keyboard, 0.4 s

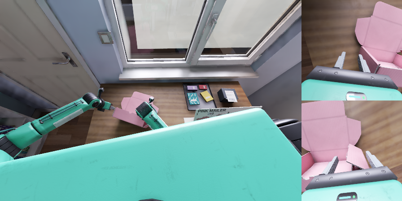R -22 731 287, 7 97 21, 97 -1 -26, 90. L -310 738 360, 17 95 24, 95 -10 -30, 40. Base. Head -12 60. Camera 865, 0 87 50, 100 0 0

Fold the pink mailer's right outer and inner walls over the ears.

R> d1 r14 w2 z13 L> d6 r4 w12 k6 e2 j3
